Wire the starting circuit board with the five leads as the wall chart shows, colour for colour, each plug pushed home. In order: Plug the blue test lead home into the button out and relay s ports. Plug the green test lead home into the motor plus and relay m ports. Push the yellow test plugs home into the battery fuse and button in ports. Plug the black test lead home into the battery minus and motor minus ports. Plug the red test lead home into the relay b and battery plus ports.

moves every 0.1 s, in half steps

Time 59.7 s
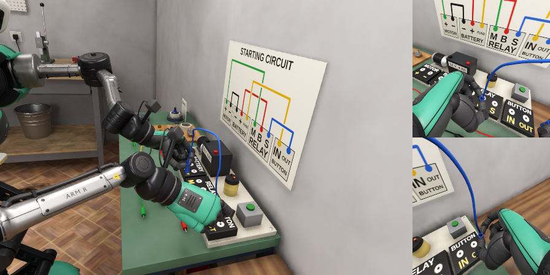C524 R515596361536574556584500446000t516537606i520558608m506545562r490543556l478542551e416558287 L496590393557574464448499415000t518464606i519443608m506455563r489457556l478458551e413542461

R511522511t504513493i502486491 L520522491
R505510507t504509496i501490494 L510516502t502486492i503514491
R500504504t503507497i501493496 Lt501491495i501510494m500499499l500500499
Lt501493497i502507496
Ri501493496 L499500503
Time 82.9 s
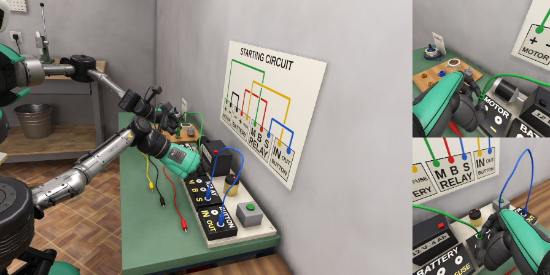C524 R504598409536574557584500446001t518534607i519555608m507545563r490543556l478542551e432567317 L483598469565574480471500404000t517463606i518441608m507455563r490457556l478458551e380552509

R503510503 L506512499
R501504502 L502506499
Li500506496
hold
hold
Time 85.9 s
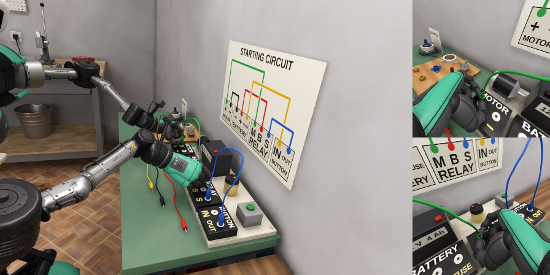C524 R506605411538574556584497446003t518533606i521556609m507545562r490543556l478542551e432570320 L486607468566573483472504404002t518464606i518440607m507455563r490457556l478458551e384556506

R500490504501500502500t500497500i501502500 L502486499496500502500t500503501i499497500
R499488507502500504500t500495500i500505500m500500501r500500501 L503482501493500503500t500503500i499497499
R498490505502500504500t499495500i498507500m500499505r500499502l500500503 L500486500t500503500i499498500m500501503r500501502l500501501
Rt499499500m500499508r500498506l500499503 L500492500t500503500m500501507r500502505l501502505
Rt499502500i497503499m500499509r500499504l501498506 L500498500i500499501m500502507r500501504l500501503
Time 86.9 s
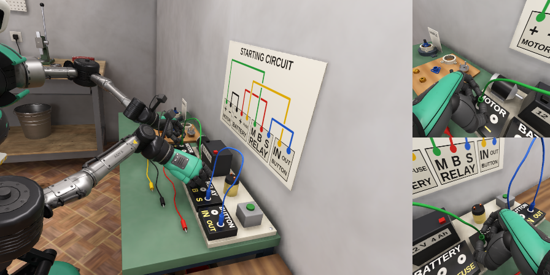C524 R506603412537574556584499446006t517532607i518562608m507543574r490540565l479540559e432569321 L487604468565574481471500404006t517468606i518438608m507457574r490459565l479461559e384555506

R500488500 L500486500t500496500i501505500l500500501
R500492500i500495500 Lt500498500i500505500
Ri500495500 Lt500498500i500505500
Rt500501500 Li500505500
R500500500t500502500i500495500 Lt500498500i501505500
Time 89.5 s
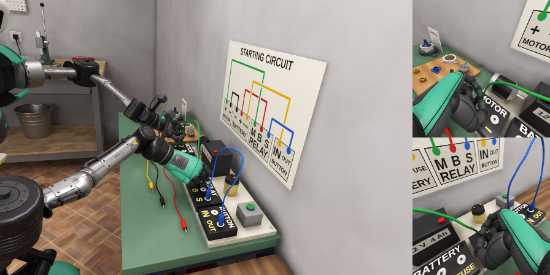C524 R506604412537574556584499446000t518536605i519556607m507544567r490541559l479540554e432569321 L487604468564574481472500404000t519464605i520444607m507457567r490459560l478460553e384555506

R500484500t499493502i499510501m499500506r500499506l501499507 L497480497t498507502i498490501m500500506r500501507l500501505
R496468495502498499500t499493502i498508501m500500505 L484462503500504500500t499506501i498493501m499500506r500501505
R489460485498492501500t500498500i499503500m500499504r500500502 L464456513501508502500t500502500r500500502l500500502
R478464468491482504500r500500502l500500501 L442464527503520507500
R465474459482470508500e488466442 L422482542508532518500
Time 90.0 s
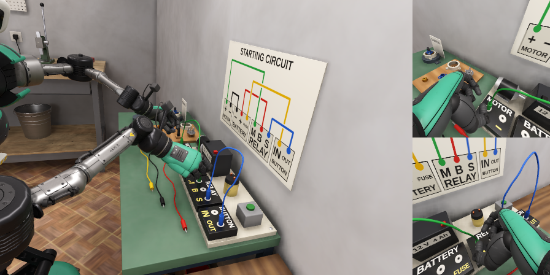C524 R503596407531577556588499453009t518530607i518565608m506544574r490540565l479539559e432566316 L478596471559577476462500407009t518470607i518436608m506457574r490460566l478461559e376551511

R449488467469462513500e491462454 L417496555515544530500l501500501
R438498487459456516500e500462480 L419504561521548539500
R433508505452454514500 L424508567527550543500
R435512515448454511500 L426512571533550540500
R436514523448456505500 L428512570535552537500
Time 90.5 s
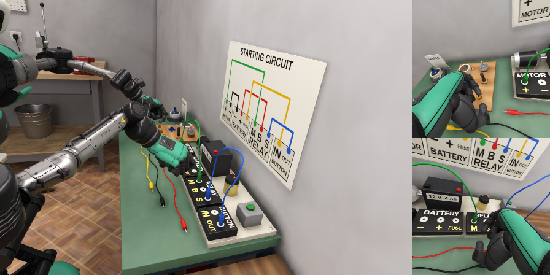C524 R486597406503596528600499491009t518530606i518565608m506544574r490540566l479539559e432557312 L456598488520596480427501432009t518470606i518436608m506457574r490460566l479461559e353548519

R436514528448456501500 L427514568539550535500
R434516528448456496500 L427514568544550531500
R438516527447458494500e516474556 L430516565547548528500
R447518523449466492500e514474564 L439516556547538523500
R460518517454476489500e512478562 L452516545544526520500
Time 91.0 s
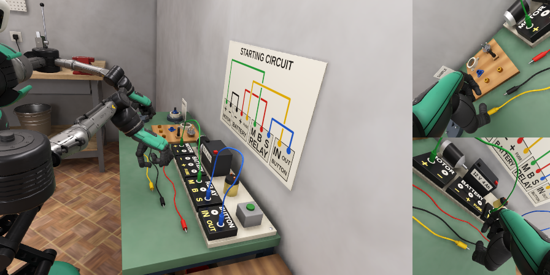C524 R470601411505598483597499526009t518530606i518565608m506544574r490540566l479539559e436551325 L438602506495599516406501465009t518470606i518436608m506457574r490460566l479461559e338548520

R476520510466488491500 L471520528532514514500
R492516506480496493500 L488518512521506508500
R500508500490500498500 L497510503511500504500
hold
hold
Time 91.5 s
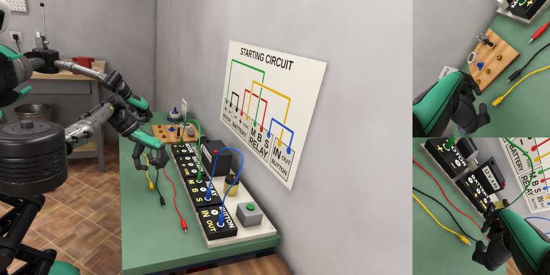C524 R469604411509595470596500529009t518530606i518565608m506544574r490540566l479539559e438550333 L436605509490595529405500469009t518470606i518436608m506457574r490460566l479461559e338549520

hold
R499512503480500493500 L499510498515500504500
R497526503457500486500 L499520498531500511500
R493538505442498481500 L499528498539500514500
R494544502439498480500 L497530499539500514500e556498498
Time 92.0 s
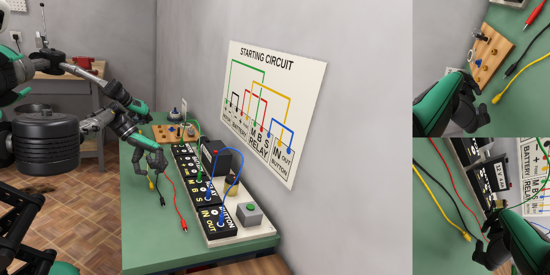C524 R468609411517580443596500530009t518530606i518565608m506544574r490540566l479539559e438550345 L435608510484586548405500469009t518470606i518436608m506457574r490460566l479461559e344550520

R494542502454500485500 L497534497540500513500
R496536502472500490500 L497534499540500513500
R497530499487500495500 L497534497531500511500
R497524497 L499528498520500507500
R478514494500506500500e499504507 L499526498513500505500
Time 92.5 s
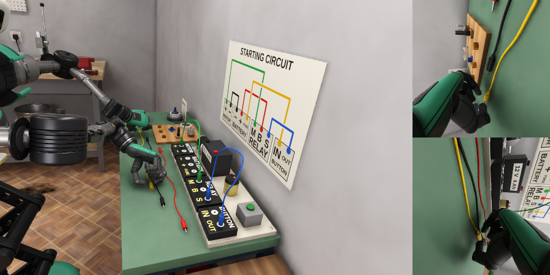C524 R467617410522567429596500529009t518530606i518565608m506544574r490540566l479539559e435554357 L434616510478569569405500469009t518470606i518436608m506457574r490460566l479461559e357551519

R459506491500510500500 L499524498508500503500
R465508493500508500500 L498520501
R483516496t500503500i500497500 L498516501t500497500i500503500
R497514499t500505500i500499500 Lt500495500i501505500
R500508500i499500500
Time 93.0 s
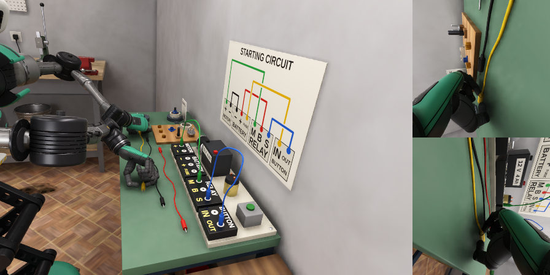C524 R462618409519567428597499524006t517532606i518564608m506544574r490540566l479539559e435556358 L434619510477567571405501469005t517467606i518437608m506457574r490460566l479461559e360553518

L500508500499500503500i501506499
Li500506499
Lt500499500
Rt501502500 Lt501498500i501506500
hold
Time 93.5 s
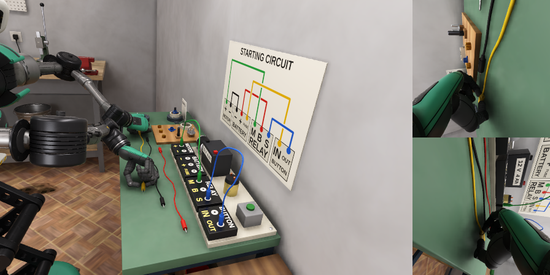C524 R461619409519567428597499524004t516535606i518565607m506544574r490540566l479539559e435556358 L435619510477567571405501469001t517465606i518440609m506457574r490460566l479461559e360553518

Lt501497500i501506500
Lt500500499i500503498
Lt501497497i501505496m500499498r500500498l500500498
Rt501501500 Lt501494496i502508495m501500497r500500497
Ll500500497
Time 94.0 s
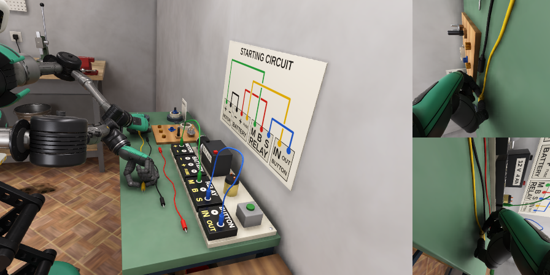C524 R461619409519567428597499524003t516536606i518565607m506544574r490540566l479539559e435556358 L434619511477567571405501469000t517464605i519442607m506457572r490460564l479461557e360553518

Rt501499499i500498499m500500499 Lm500500497r500500497
Rt502502498i501495498m500500497r500501498l500500498 Lm500500497r500500497l501499498
Rt502505497i501493497r500500497l501500497 Lm500500497l501499498
Rm500500497 L497506499m500500497r500500497l501499498
R500498500i501495499m500500497r500500497l501501497 L497500499
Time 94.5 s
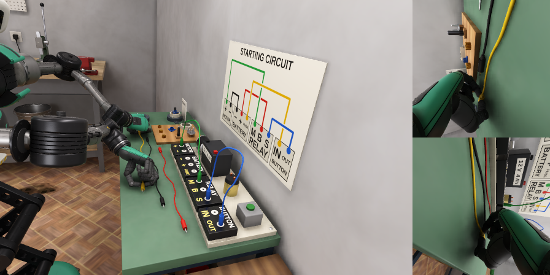C524 R462619409518567428597499524000t517538604i518561605m506544571r490540563l479539557e435556358 L434619510477567571405501469000t518464605i519442607m506457567r490460560l479459554e360553518

R500490500m500500497r500500497 L497492499m500500497r500499497l500500498
R500478500t501504499m500500497l500500498 L498480501
R500468500t500503499i500497499m500500497r500500497l500500498 L500470500t500496498i500505498m500500497r500499498l500500498
R500476500t500501500i500499500m500500497l500500498 L499476498t500498499i500503499m500499498
Rm500500497r500501498l500501498 Lr499499499l500499499
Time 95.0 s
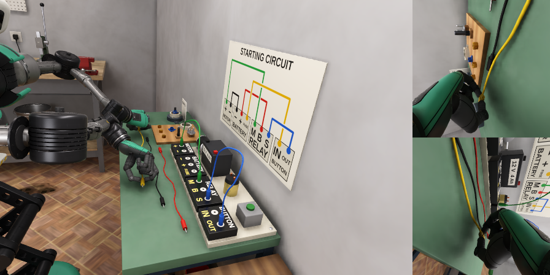C524 R462614409518567428597500525000t518537605i518560606m506544566r490540559l479540553e435553357 L434614510477567571405500469000t517465606i518442608m506456564r490459557l479459552e358552518

R500500500m500501498 Lm500499500l500499500
Ri500498500r500502499l500501499 Lm500500501
hold
hold
R498496501t500504498i501496498 L501492497t501495498i501506497r500499501
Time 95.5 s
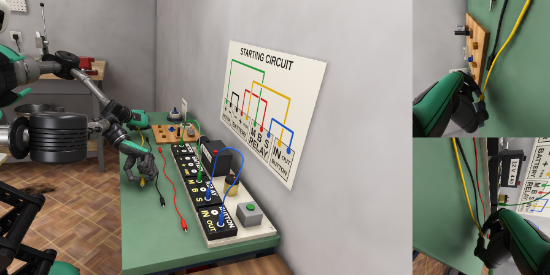C524 R462614409518567428597500524000t518537605i518560607m506545565r490542558l478541552e435553357 L434614510477567571405500469000t517465606i519442608m506456565r490458557l478458552e358552518

R499490503502502499500t500505498i501495498r499501499 L502484495t501494497i501507497r500499500
R500480504510502502500t500506497m500500499l500501499 L508472483492498497500t501493497m500499499r500499499
R503470501518502506500i501495498 L514462472482496493500l500500499
R511460491532506508500r500501499 L527452456468490487500
R524454479543512508500m500500499e512466427 L536448443460484482500m500500499
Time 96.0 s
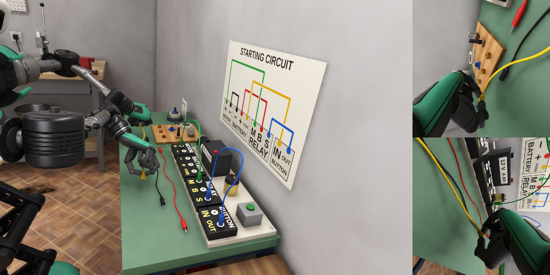C524 R463607409513579440598500521000t517538605i519560607m506545564r490543556l478542551e437551352 L438606503478578558407500464001t518465606i518443608m506455564r490457557l478458551e359549518

R532452469550518509500e509458409 L545444428454480478500
R534450463554522509500t501507497i501494497e503472401 L550442420450476476500
R537450460556522509500t501506497e497492390 L554444414450472474500
R538450457557522506500 L557450410451470471500
R542454456558524503500 L558458408453470466500
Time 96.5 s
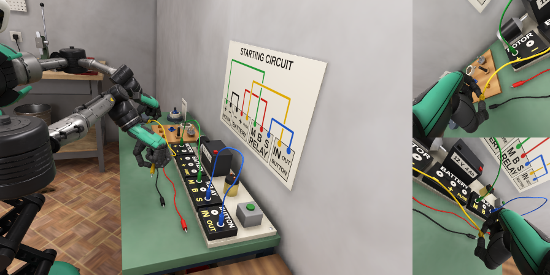C524 R472595401501599483600500502000t518538605i519560607m506545563r490543556l478542551e437546326 L452593480490598514418500443001t518465606i518443608m506455563r490457556l478458551e369545515

R543460453557524502500 L559468405454472463500t501491496i502508495e543494479
R547468452556522498500e466530401 L559476403456472462500t501490495i502510494
R549472451557522495500e460530406 L560482402459470461500t501488494i502511493
R550482448556524493500 L560490400460470458500t501487493i502513492r500499499
R552486449557524491500 L561494400463472455500t502485492i503514492
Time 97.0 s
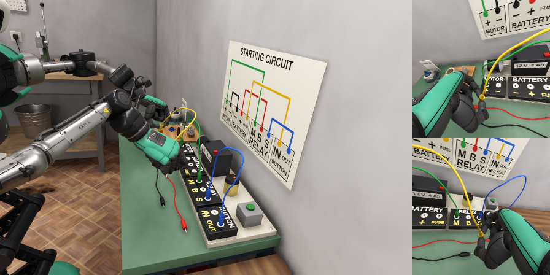C524 R484588390507594533598500481000t518538605i519560607m506545563r490543556l478542551e427552301 L469588452525594479436500424000t518464606i520443608m506455563r490457556l478458551e381547508

R552494449554524490500 L562500402468472455500t501487493i502513492
R552498449551522487500 L564504401470470456500t502486492i501514491
R552504449540522487500 L565508403477470462500i501515490
R553506451530520489500t501507496i501493496 L567514408483474470500
R550510459517518495500t501506497i501494497r500500499 L567524434490478482500t503485491
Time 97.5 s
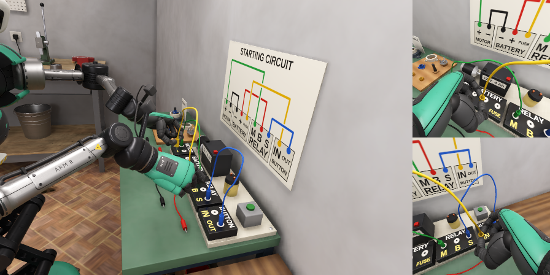C524 R499588378525575561593500462000t518538605i519560607m506545563r490543556l478542551e416558288 L487590427559575471456500410000t517464606i520443608m506455563r490457556l478458551e399554492

R544516466507514497500 L563536464497484493500
R532522482 L551542491501490497500
R521524493e504502505 L537542504
R510520502 L523532508
R505512502 L512520502
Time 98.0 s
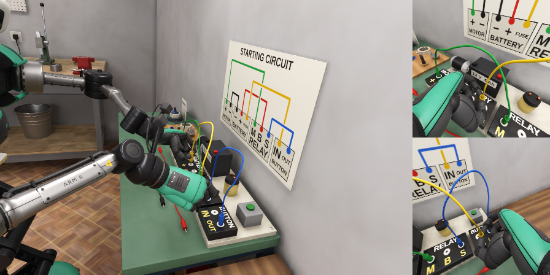C524 R505593374528574561591500458000t518538605i519560607m506545563r490543556l478542551e416559288 L497599425562574474462500408000t518464606i519443608m506455563r490457556l478458551e405559481

R501506502 L506508499t502489494i501511493
Lt501494497i500507496
hold
Lt501493496
hold
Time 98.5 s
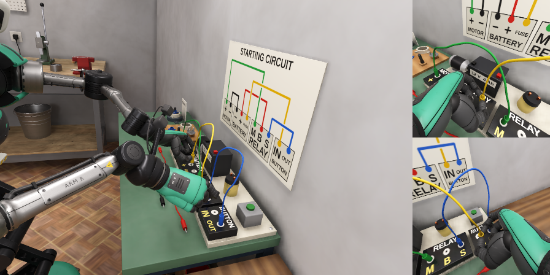C524 R505594374528574561591500458000t518538605i519560607m506545563r490543556l478542551e416559288 L498600424562574474462500408001t518465606i518443608m506455563r490457556l478458551e406559480

hold
L506504498505500496500e505494491
L511510495508500494500e511490485
L511514495e510490483
L507518497e506494489
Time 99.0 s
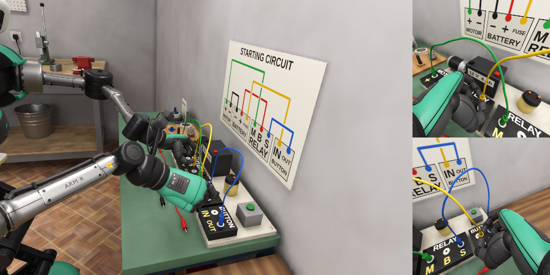C524 R505594374528574561591500458000t518538605i519560607m506545563r490543556l478542551e416560288 L500602424564573477462505408001t518465606i518443608m506455563r490457556l478458551e407558478

L504518498e505494491
L499524498e504496494
L500514500
hold
hold
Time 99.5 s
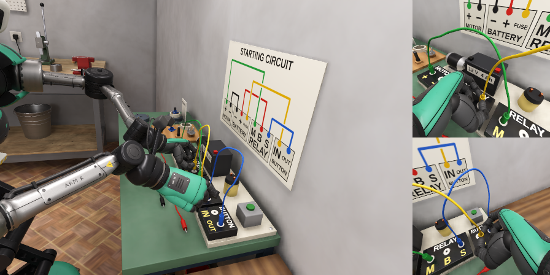C524 R505594374528574561591500458000t518538605i519560607m506545563r490543556l478542551e416559288 L500606424564573477462505408001t519465606i518443608m506455563r490457556l478458551e408557477

Lt500492496
Lt500491495i502509495
L499504498t500489494i502510494
L499510498t500487493i502512493e503498497
L500514500t501486493i503513492e504494494
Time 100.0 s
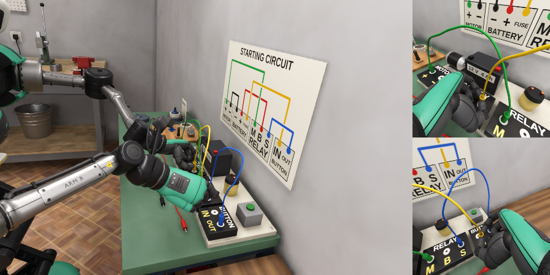C524 R505594374528574561591500458000t518538605i519560607m506545563r490543556l478542551e416560288 L500607424564573477462505408001t518465606i518443608m506455563r490457556l478458551e408557477

L500512500t501485492i503514491e504490494
L500510500500500500500t501490495i502509495e504490494
L500506500t500498499i500502499
L500502500t500501500i500499500
L500496500t499502500i499498500
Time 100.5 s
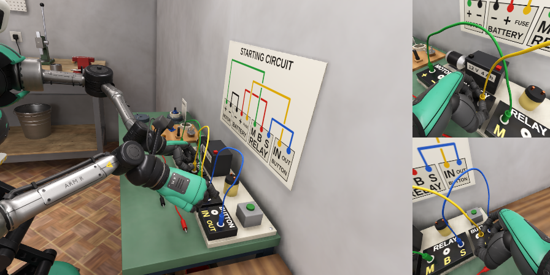C524 R505594374528574561591500458000t518538605i519560607m506545563r490543556l478542551e416560288 L500607424564573477462505408002t519465606i518442608m506455563r490457556l478458551e408554476

L502490499498500501500t500503500i500497500
L503482497494500502500t500503501i500497500
L503480497492500506500t500504501i500495500m500501503r500502502l500501502
Lt499503500i499496500m500501507r500501503l500501503
Lm500502507r500502506l501503504
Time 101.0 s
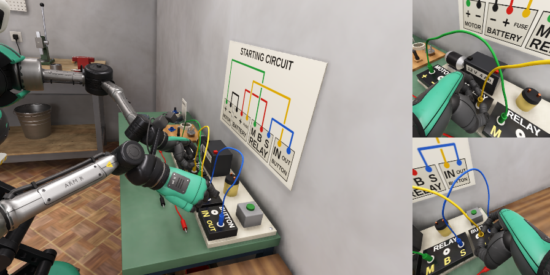C524 R505594374528574561591500458000t518538605i519560607m506545563r490543556l478542551e416559288 L500604423562574474461500408009t518470607i518436608m506456567r490458558l478459553e408553477

Lm500501507r500501504l501501505
Lm500500505r500503504
Lr500502503l500500503
Lt500499500i500502500m500499502r500500504l500500503
L498492501t500495500i501505500r500499503
